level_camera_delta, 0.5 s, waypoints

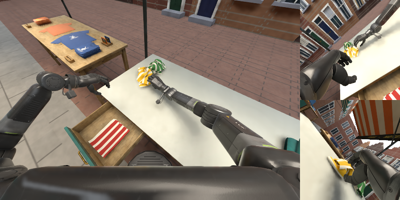R 9 588 595, -32 63 71, -63 -70 34, 40, tips 15 20 124, 21 74 125, 4 75 126, -13 75 121, -28 77 109. L -268 433 385, 18 96 19, -67 26 -69, 46, tips 15 -16 124, 21 -77 125, 4 -77 125, -13 -78 122, -28 -80 109. Base. Head 0 54. Camera 1447, 0 81 58, 100 0 0

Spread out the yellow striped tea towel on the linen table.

R493501499498508505491t500505499i500498500m500498499r500498500l500498500 L500500500499501501499t500500500i500500500m500500500r500500500l500500500 B500500501 E499500
